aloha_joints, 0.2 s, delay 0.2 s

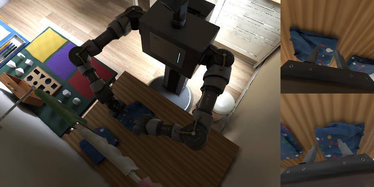R joints 89 18 -107 96 -60 0 78, 511 -70 859, 0 23 -97, -100 -1 0, 64. L joints 90 17 -108 96 -59 0 77, 514 69 861, 1 -23 -97, 100 -2 1, 50. Torso joints 737. Base. Camera 618 267 1949, -25 -28 -93, -60 79 -8
[1.564, 0.305, -1.878, 1.679, -1.037, -0.001, 1.347, 0.46, 1.558, 0.307, -1.874, 1.683, -1.043, -0.002, 1.359, 0.58, 0.737, 0.000, 0.000, 0.000]

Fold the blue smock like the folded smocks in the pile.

[1.614, 0.395, -1.920, 1.773, -1.018, -0.003, 1.180, 0.46, 1.592, 0.238, -1.913, 1.682, -1.057, 0.031, 1.164, 1.00, 0.739, 0.000, 0.000, 0.000]
